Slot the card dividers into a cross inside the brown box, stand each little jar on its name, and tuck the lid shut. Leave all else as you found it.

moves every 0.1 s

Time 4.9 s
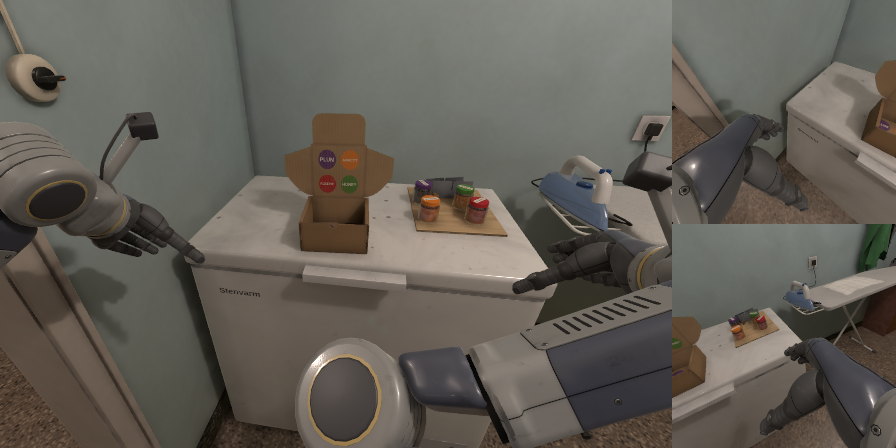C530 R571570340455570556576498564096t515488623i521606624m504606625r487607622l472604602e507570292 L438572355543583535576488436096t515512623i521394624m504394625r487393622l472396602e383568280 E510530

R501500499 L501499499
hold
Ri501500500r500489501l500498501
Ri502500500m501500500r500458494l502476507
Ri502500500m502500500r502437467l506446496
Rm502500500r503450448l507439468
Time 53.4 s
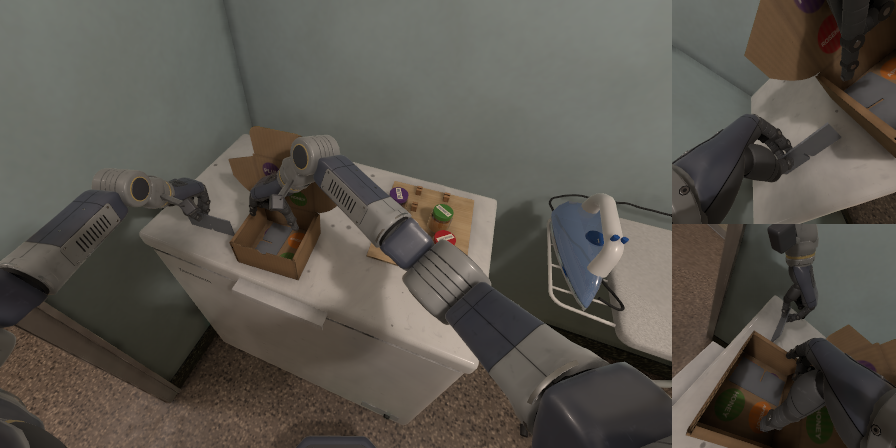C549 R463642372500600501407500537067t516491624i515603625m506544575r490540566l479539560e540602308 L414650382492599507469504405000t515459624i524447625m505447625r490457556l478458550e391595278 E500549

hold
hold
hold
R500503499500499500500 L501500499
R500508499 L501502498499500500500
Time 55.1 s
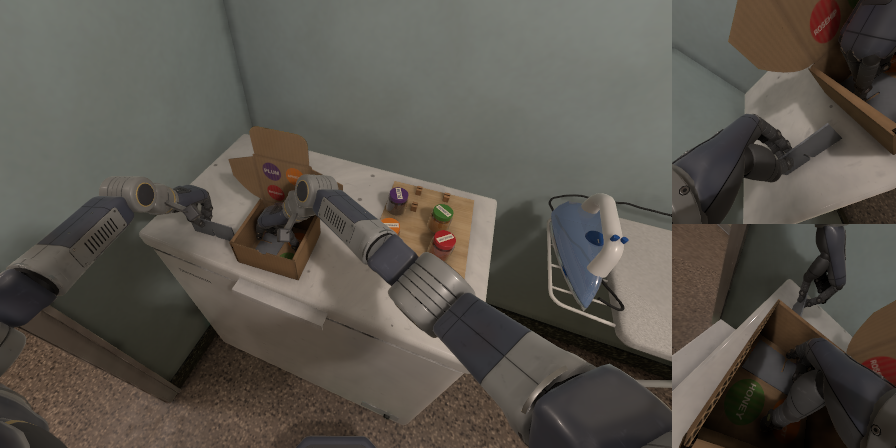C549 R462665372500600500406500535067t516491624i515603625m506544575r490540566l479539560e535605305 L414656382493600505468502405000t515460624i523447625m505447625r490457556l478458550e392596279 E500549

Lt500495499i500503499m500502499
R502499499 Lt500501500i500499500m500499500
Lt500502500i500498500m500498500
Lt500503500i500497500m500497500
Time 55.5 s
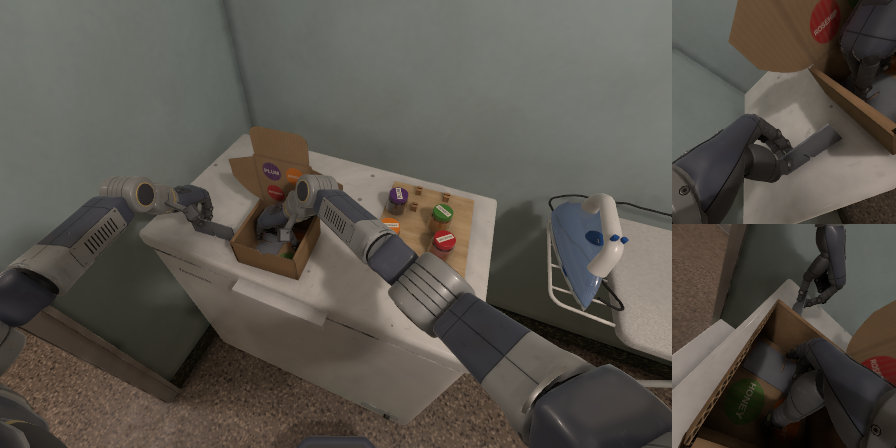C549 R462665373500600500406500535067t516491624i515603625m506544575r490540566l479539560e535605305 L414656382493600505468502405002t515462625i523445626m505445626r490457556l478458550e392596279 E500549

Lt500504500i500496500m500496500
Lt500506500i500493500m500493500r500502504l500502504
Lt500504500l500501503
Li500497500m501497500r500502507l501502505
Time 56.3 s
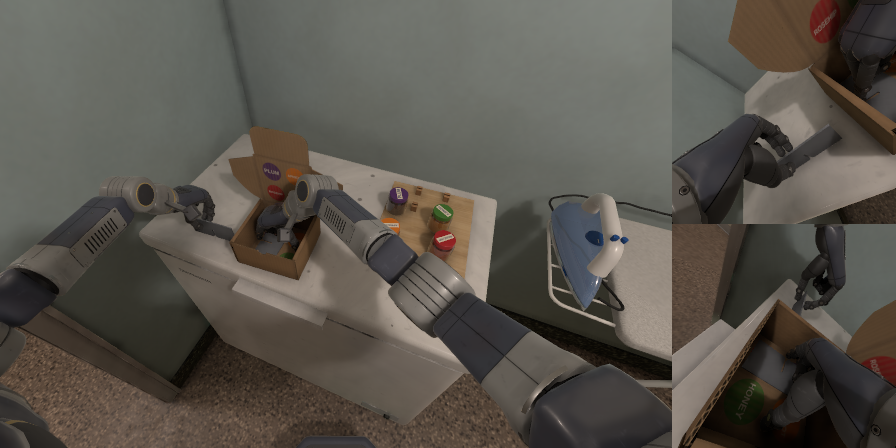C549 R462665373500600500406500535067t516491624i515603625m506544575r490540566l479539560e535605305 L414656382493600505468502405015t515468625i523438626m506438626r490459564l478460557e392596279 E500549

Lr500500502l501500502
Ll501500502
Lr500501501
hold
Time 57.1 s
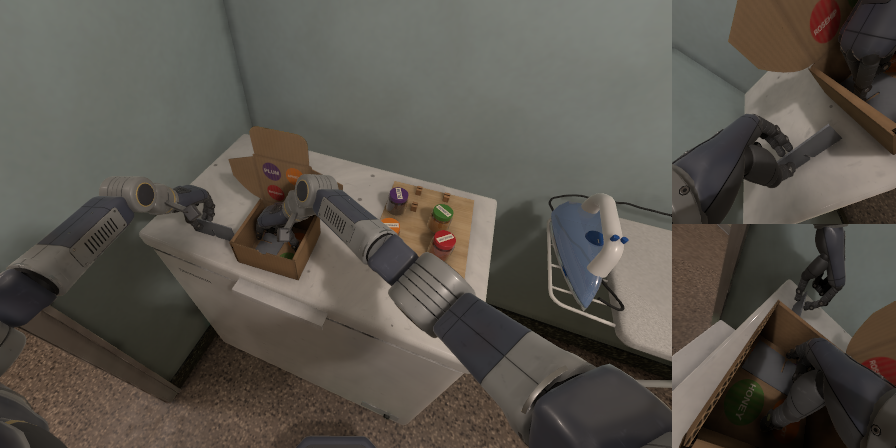C549 R462665372500600500406500535067t516491624i515603625m506544575r490540566l479539560e535605305 L414656382493600505468502405015t515468625i523438626m506438626r490460566l479461559e392596279 E500549

hold
R502500498500500501500 L501496498
R502500498500500502500t500503501i500499501 L501493498
Rt500507502i500495502m500500499l500500499 L501489499
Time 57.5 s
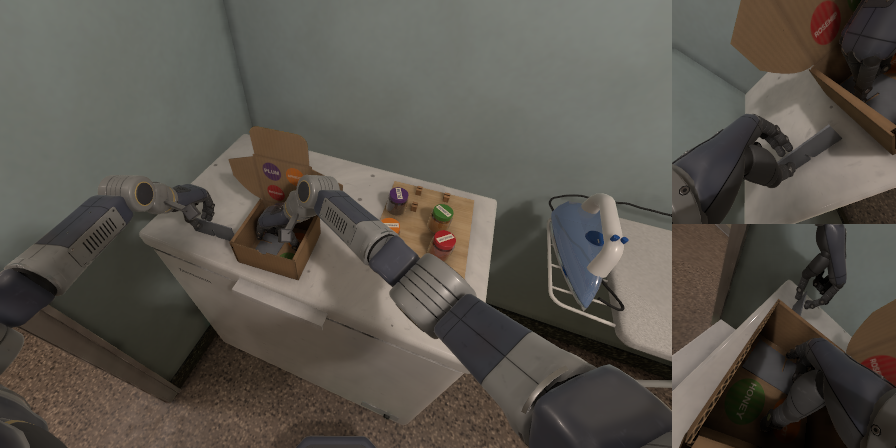C549 R462665372499600500406499535067t516491624i515602625m506544575r490540566l479539560e535606305 L414655381493600505468502405015t515468625i523438626m506438626r490460566l479461559e392596279 E500549

Rt500505501i500497501l500501500 L502486499
Rt500502501i500497501 L501482499
Rt500505501i500494501m500500498r500500498l500500499 L500480499
Rt500510502i500489502m500500497r500500497l501500497 L501479499
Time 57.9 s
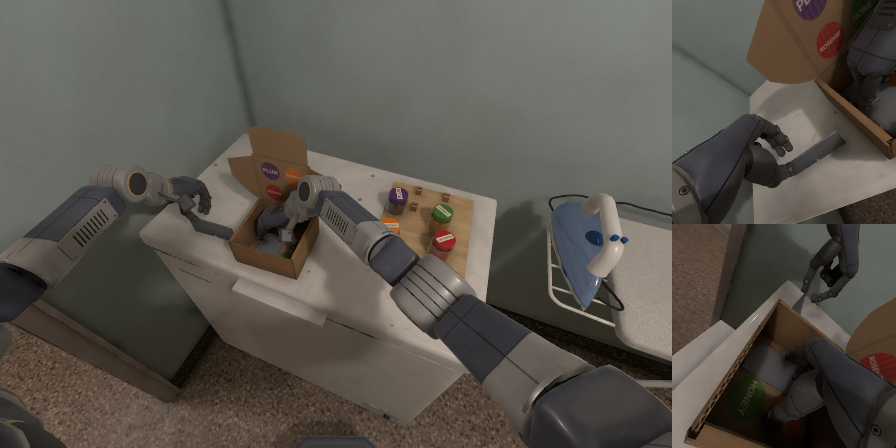C549 R462665372499600500406499535060t516495625i515597626m506544573r490540565l478539559e535606305 L414648382493600505468503405015t515468625i523438626m506438626r490460566l479461559e390593279 E500549

R501500498t500509501i500492501m500500497 L502479499
Rt500511501i500490501m500500497r500500497l501501497 L502482499e497489503
Rt500510501m500500497r500500497 L501486499
Ri500494500m500500497l500500498 L500492499
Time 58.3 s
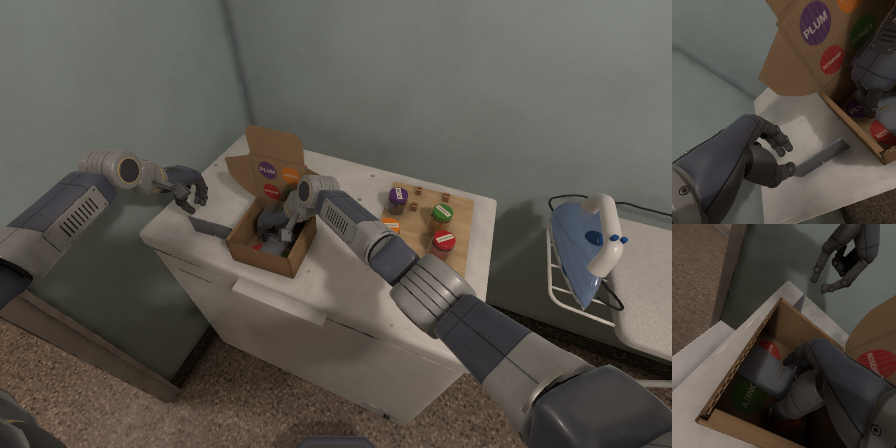C549 R462665373499600500406499535046t515504626i515586628m506544569r490540561l479540556e535606305 L414640382493600505468502405015t515468625i523438626m506438626r490460566l479461559e388589279 E500549

Rt500507500m500500497r500500497l500500498
Rm500500497l500500498
Rt500506500i500498500m500500497r500501497l500501498
Rt500506500i500497500m500500497l500501498
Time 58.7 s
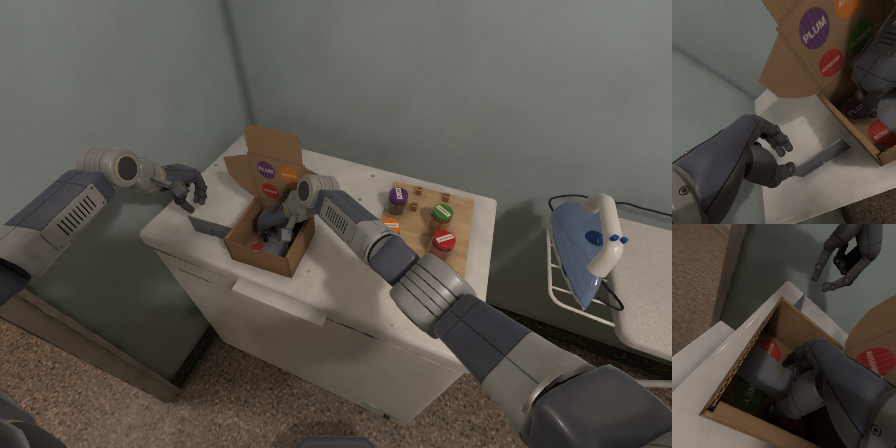C549 R462665373499600500406499535041t515507626i515583627m506544565r491540558l479540553e535605305 L414640382493600505468502405015t515468625i523438626m506438626r490460566l479461559e388589279 E500549

Rm500501498
Rm500501498r499501499l500501499
Rt500505499i500498499r499501499l500501499
Ri500497499
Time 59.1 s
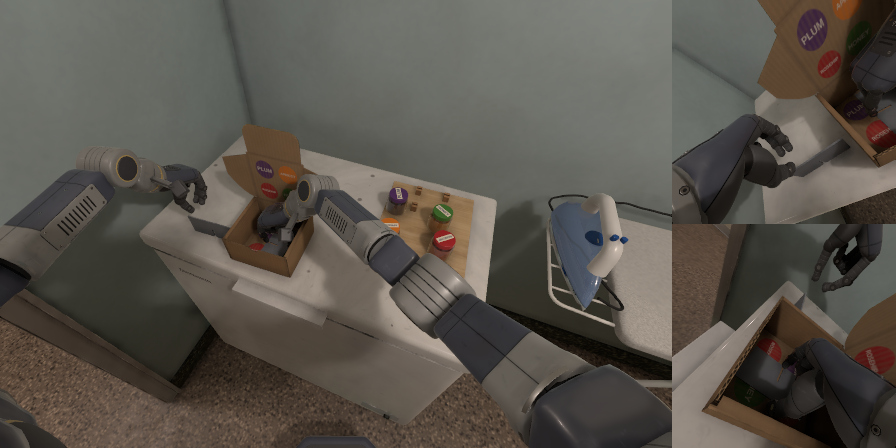C549 R462665373499600500406499535037t515510626i515581627m506545563r490542557l478542551e535605305 L414640382493600505468502405015t515468625i523438626m506438626r490460566l479461559e388589279 E500549

Rt500505499r500501499
Rt500508499i501494498
Rr500501499
Rt500504499i500498499
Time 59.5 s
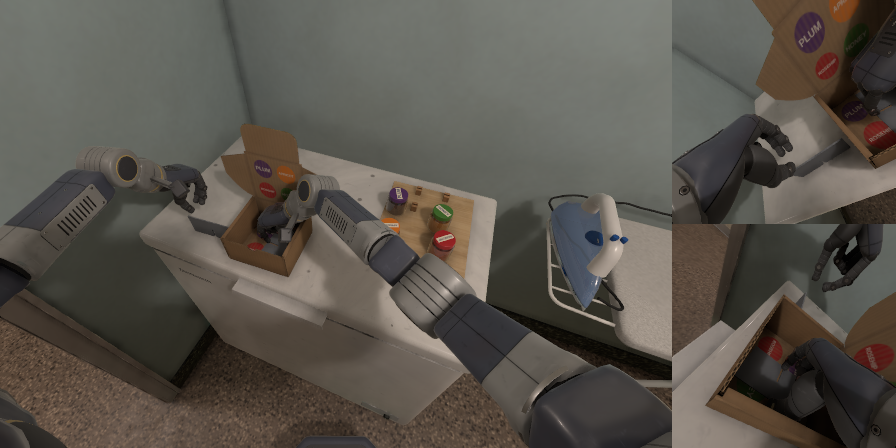C549 R462665372499600500406499535031t515514625i516576625m506545563r490543556l478542551e535605305 L414640382493600505468502405015t515468625i523438626m506438626r490460566l479461559e388589279 E500549

Rt500497500i500506500r500501500
Rm500500501r500500501l500499501
Rm500500502r500500502
Rt500499500i500500499
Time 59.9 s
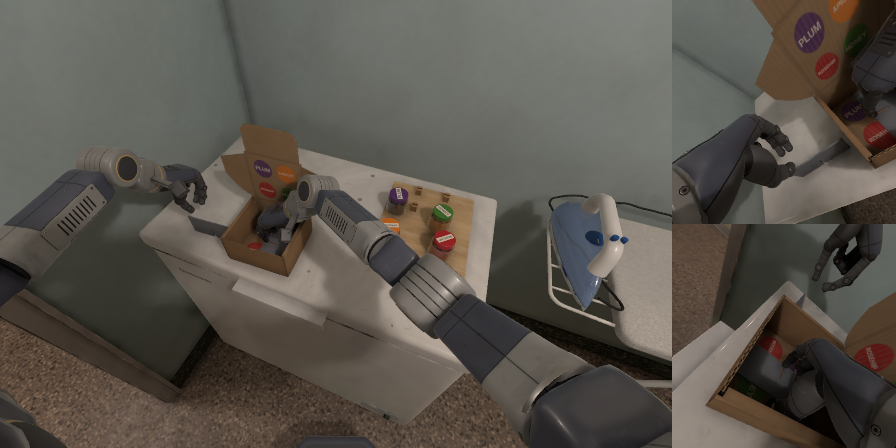C549 R462665372499600500406499535034t515513625i516581625m506545564r490543557l478541552e535606305 L414640381493600505468502405015t515468625i523438626m506438626r490460566l479461559e388589279 E500549

Rm501500500r499500500
Rm500500499r500500499l501501499
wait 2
Rm500500499
Rr500501499
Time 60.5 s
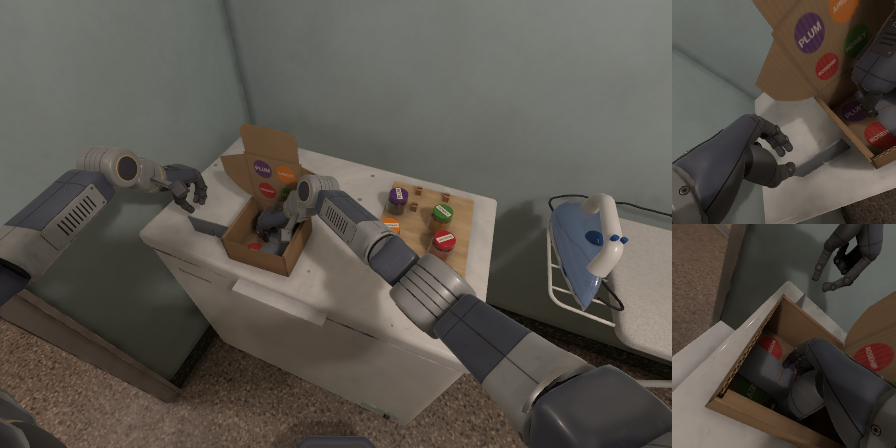C549 R462665372499600500406499535034t515513625i516580624m506545563r490543556l479542551e535606305 L414640381493600505468502405015t515468625i523438626m506438626r490460566l479461559e388589279 E500549

hold
hold
hold
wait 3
R502499498
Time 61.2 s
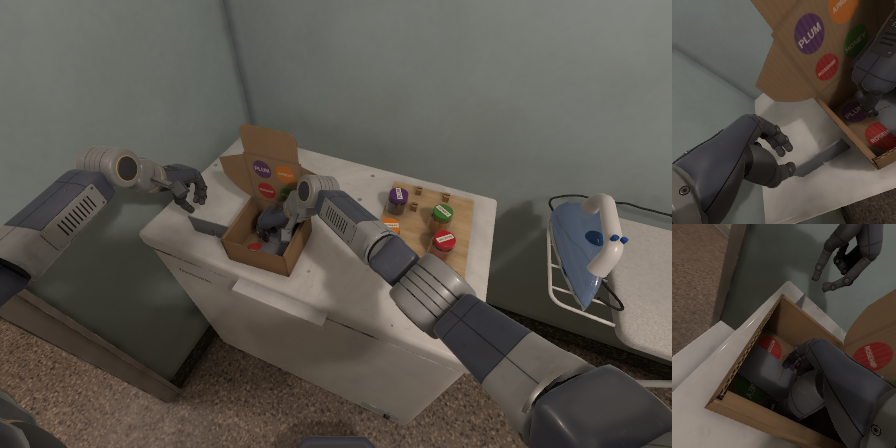C549 R462665372499600500406499535034t515513625i516580624m506545563r490544556l479542551e535606305 L414640381493600505468502405015t515468625i523438626m506438626r490460566l479461559e388589279 E500549

R502498498
R501496499
R501493499
R501491499t500491498i499507496m500499512r500497510l500497509
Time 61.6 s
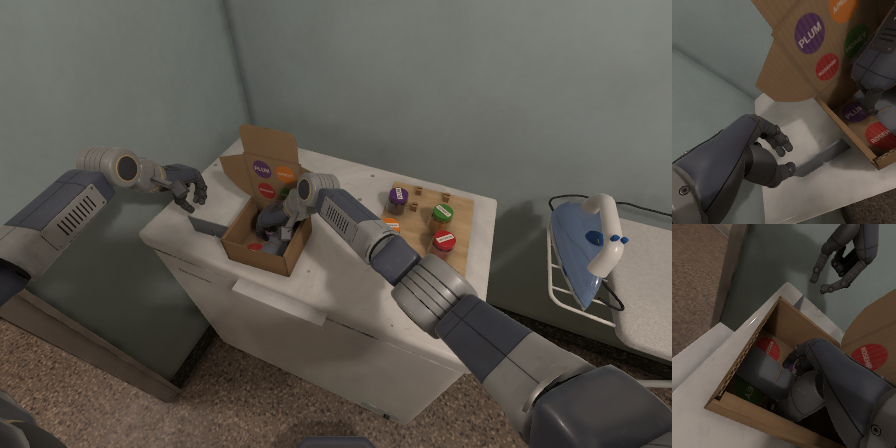C549 R462663372499600500406499535034t515513625i516580624m506545563r490543556l479542551e536606305 L414640381493600505468502405015t515468625i523438626m506438626r490460566l479461559e388589279 E500549

R502491498t500495493i499504492
Rt500497492i500502492
Ri500498492
R501499499t500504491i501496492
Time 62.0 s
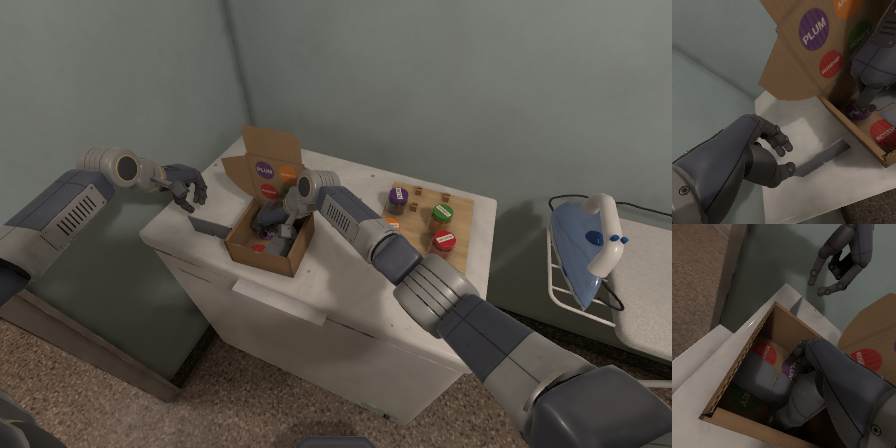C549 R462662372499600500406499535038t515509617i515582613m506544574r490541566l478539560e536606305 L414640381493600505468502405015t515468625i523438626m506438626r490460566l479461559e388589279 E500549

Rt500505491i500496493
Rt500505492i500495496
Rt500505495i500495498
Rt501505497i501496499
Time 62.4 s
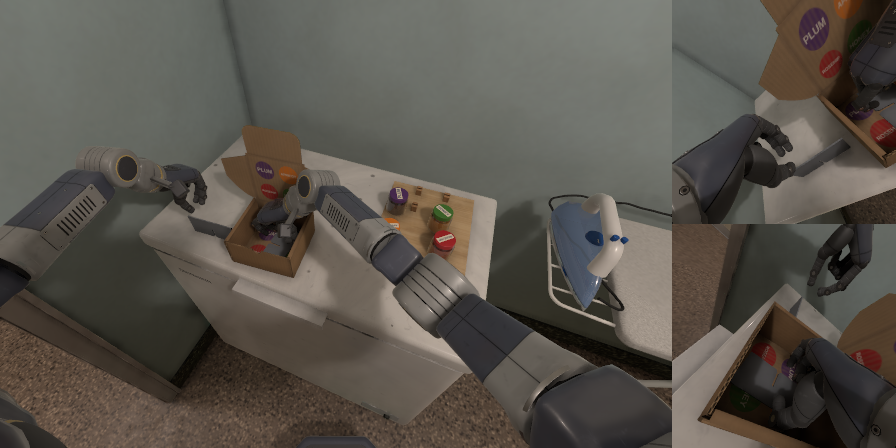C549 R462661372499600500406499535028t516516607i516576608m506544574r490541566l478539560e536606305 L414640381493600505468502405015t515468625i523438626m506438626r490460566l479461559e388589279 E500549

Rt501505499i501495500
Rt501505500i501495500
Ri500495500
Rt500503500i500495500
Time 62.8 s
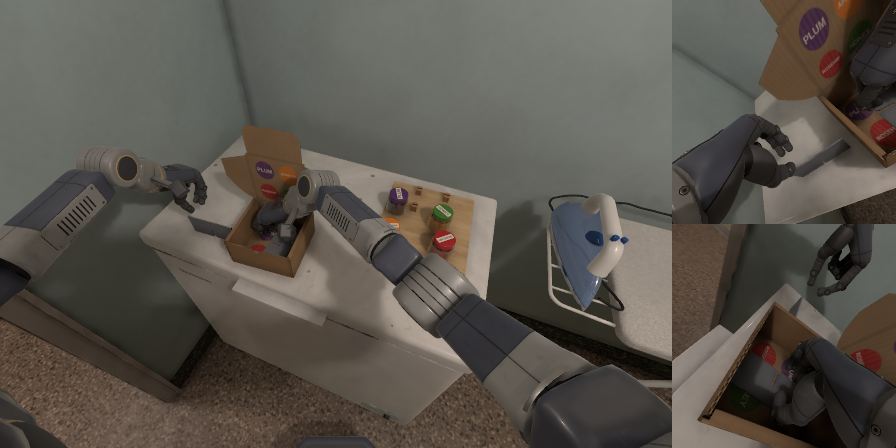C549 R462661372499600500406499535020t517522607i517570608m506544574r490541566l478539560e536606305 L414640381493600505468502405015t515468625i523438626m506438626r490460566l479461559e388589279 E500549

Ri500495500
Rt500501500i500495500
Rt501503500i501495500
Rt501504500i501495500
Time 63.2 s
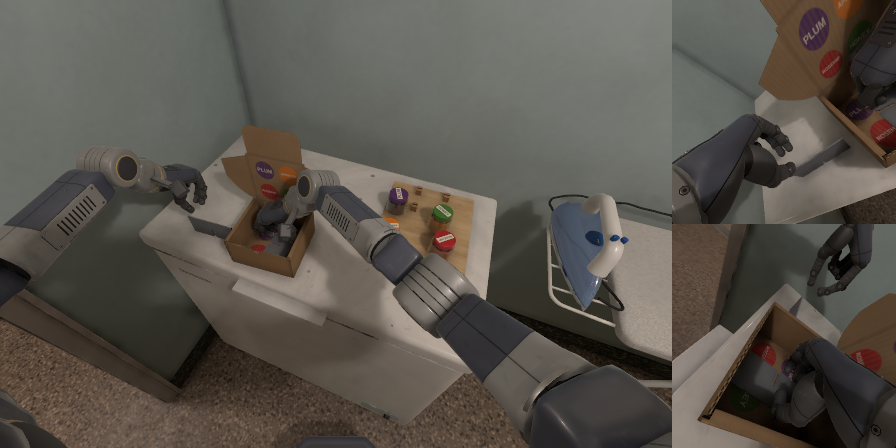C549 R462661372499600500406499535014t517525607i518564608m506544574r490541566l478539560e536606305 L414640381493600505468502405015t515468625i523438626m506438626r490460566l479461559e388589279 E500549

Rt501505500i501495500
Rt500504500i500495500
Rt500504500i500495500
Rt500504500i500495500
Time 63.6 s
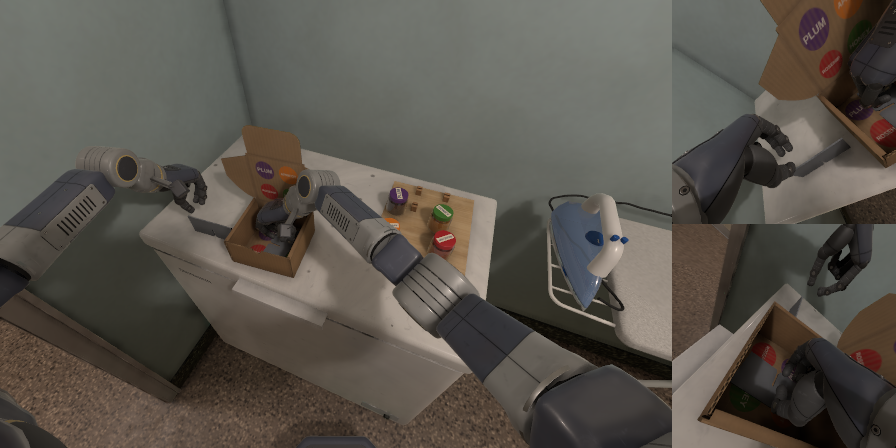C549 R462661372499600500406499535005t517530607i518558608m506544574r490541566l478539560e536606305 L414640381493600505468502405015t515468625i523438626m506438626r490460566l479461559e388589279 E500549

Rt500504500i501495500
Rt500504500i501495500
Rt500504500i501495500
Rt500504500
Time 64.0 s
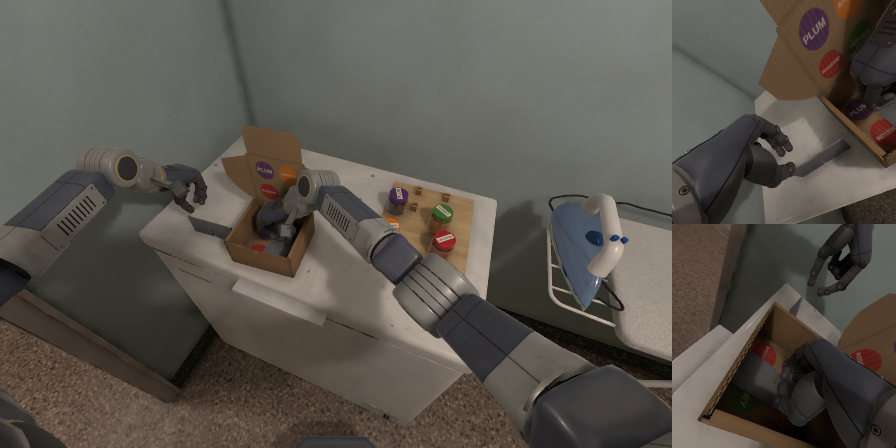C549 R462661372499600500406499535000t517535607i519552608m506544574r490541566l478539560e536606305 L414640381493600505468502405015t515468625i523438626m506438626r490460566l479461559e388589279 E500549

Rt500497500i498511500
R500499499t499488500i497520499
R499499499t497479502i496526501
R499498499t497482508i497523511
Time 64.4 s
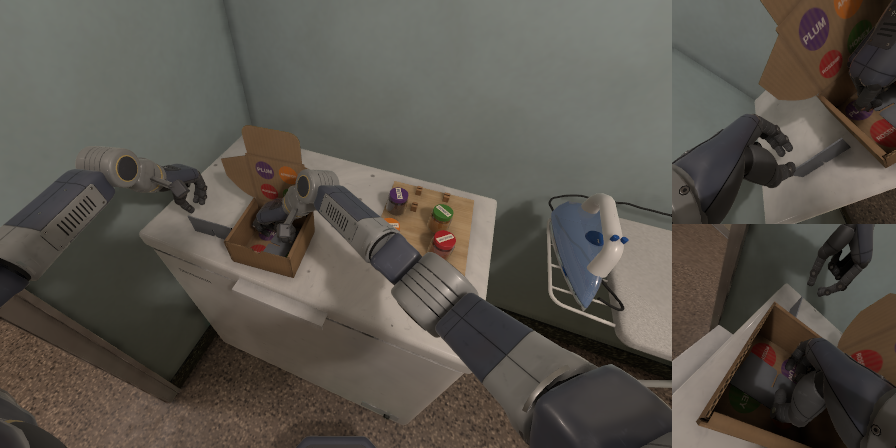C549 R462661373499600500406499535024t516520608i516575609m506544574r490541566l478539560e536605305 L414640381493600505468502405015t515468625i523438626m506438626r490460566l479461559e388589279 E500549

Rt497483512
Rt500490509
Rt498495504i500503502
Rt500498501i500502501
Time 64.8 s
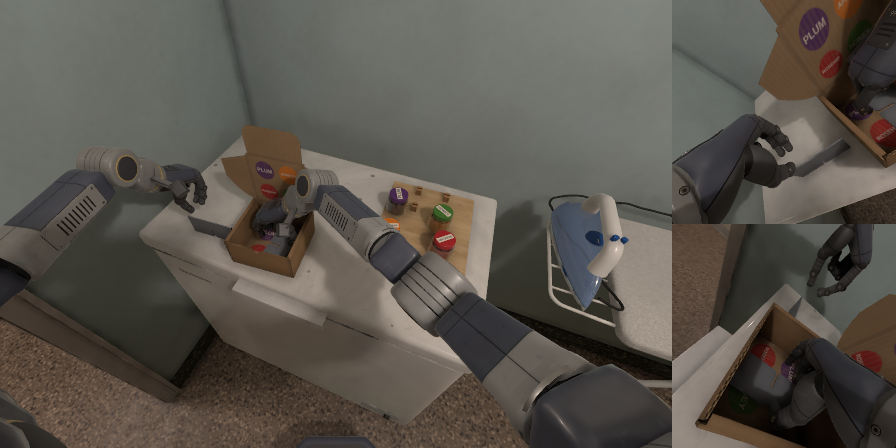C549 R462661373499600500406499535042t514508619i515586619m506544574r490541566l478539560e536605305 L414640381493600505468502405015t515468625i523438626m506438626r490460566l479461559e388589279 E500549

hold
R502500498500501500500t502499500
R503502497500503498500
R504504496500505498500
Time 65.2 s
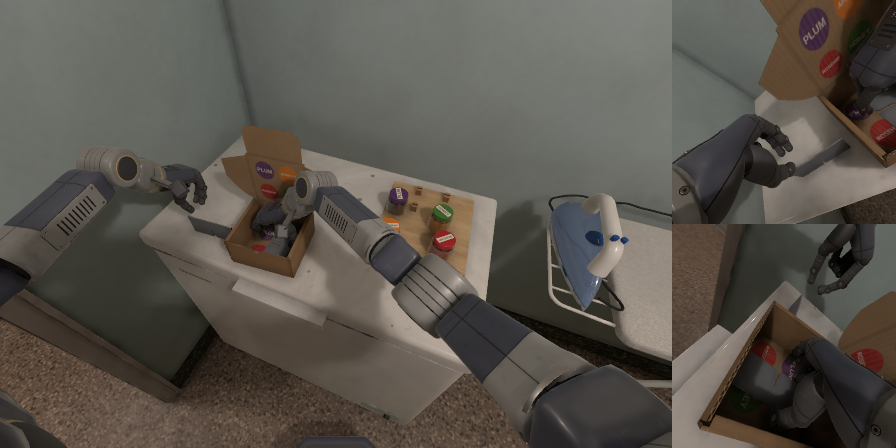C549 R462662372500600500407500538043t515507619i515587620m506544574r490541566l478539560e536606305 L414640381493600505468502405015t515468625i523438626m506438626r490460566l479461559e388589279 E500549

R503506497
R503507498
R501506498500500500500
R501506498
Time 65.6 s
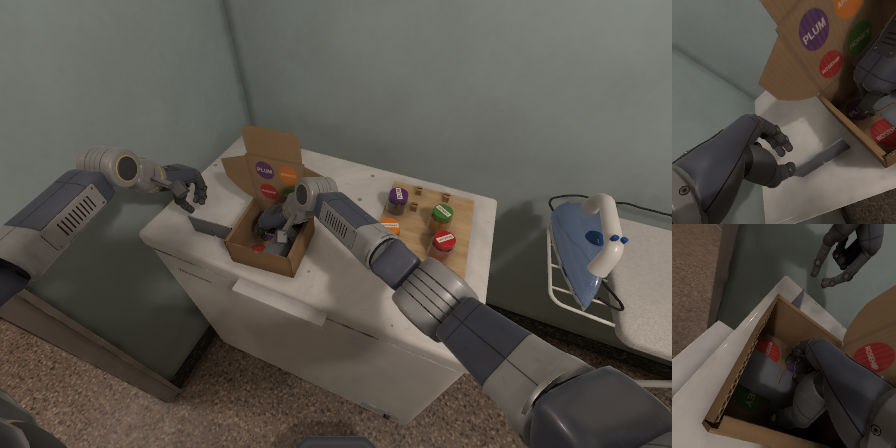C549 R463665372501600500408501539043t515507619i515587620m506544574r490541566l478539560e536607304 L414640381493600505468502405015t515468625i523438626m506438626r490460566l479461559e388589279 E500549

R501504499
R501502499
R501501498
R501502498t499503496i500497496
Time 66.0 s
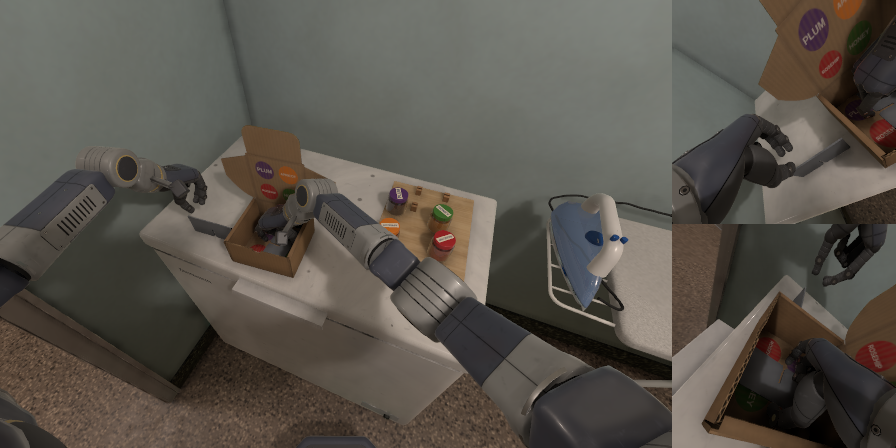C549 R462666372501600500408501539043t515507619i515587620m506544574r490541566l478539560e535607304 L414640381493600505468502405015t515468625i523438626m506438626r490460566l479461559e388589279 E500549

R501503498t500504500i501497500
R502503498t500507500i501493500m500500497r500500498l501500498
R502502498t501508499i501493499r500500497
Rm500500497l501501497
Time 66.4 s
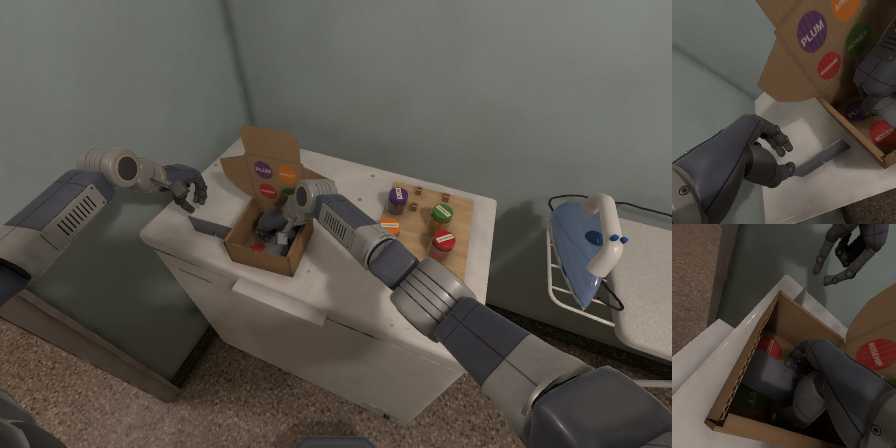C549 R463667372501600500408501539034t515513617i516579617m506544572r490541564l479539558e535607304 L414640382493600505468502405015t515468625i523438626m506438626r490460566l479461559e388589280 E500549

Rm500500497r500500497
Rm500500497r500500497l501500497
Rm500500497r500500497l500500498
Rm500500497r500500497l500500498
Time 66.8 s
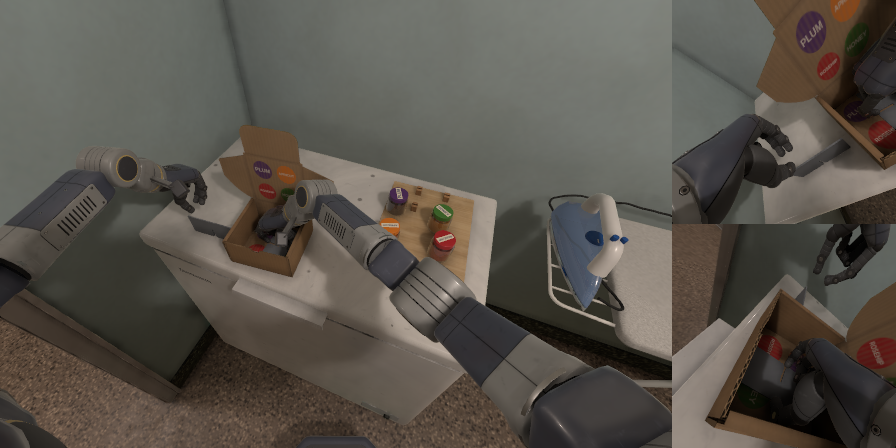C549 R462667372501600500408501539032t516515616i516579617m506544568r490541560l479540555e535607304 L414640382493600505468502405015t515468625i523438626m506438626r490460566l479461559e389589279 E500549

Rt500502499i500498499m500500497r500500497l500500498
R502499499m500500497l500501498
R502498499m500500497r500501498l500501498
R501495499t500502499i500498499
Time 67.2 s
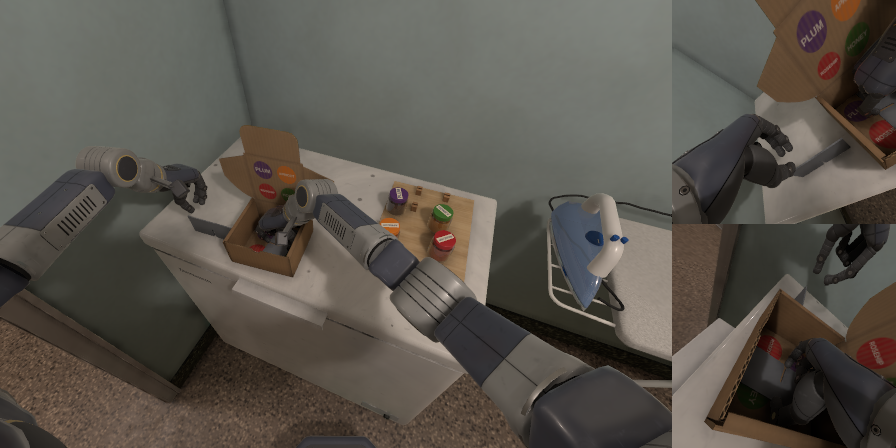C549 R463667372501600500408501539031t515515615i516579616m506544564r491541557l479541552e535607304 L414640381493600505468502405015t515468625i523438626m506438626r490460566l479461559e389589279 E500549

R501493498m500501498r499501499l500501499
R501492498r499501499l500501499
R502493498
Ri500497499r500501499
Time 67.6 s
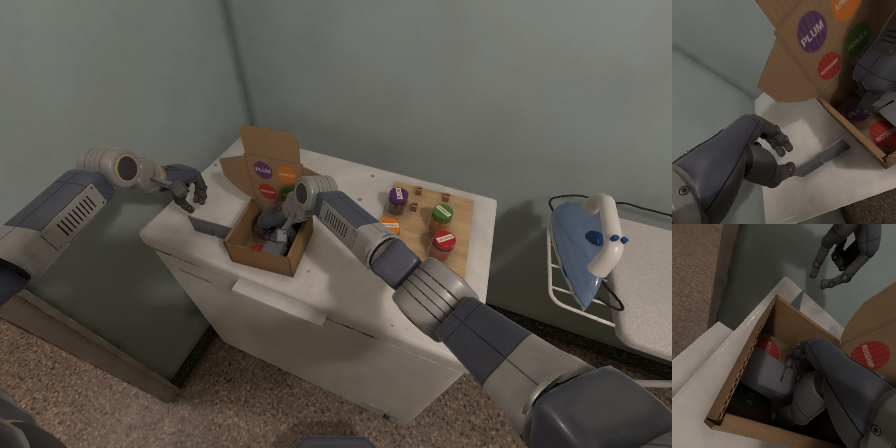C549 R463664372501600500408501539032t515515615i516579616m506545563r490542556l478542551e536607304 L414640381493600505468502405015t515468625i523438626m506438626r490460566l479461559e388589279 E500549

R501498499r500501499
Rt500503499
Ri500498499
R501498498 L501498498
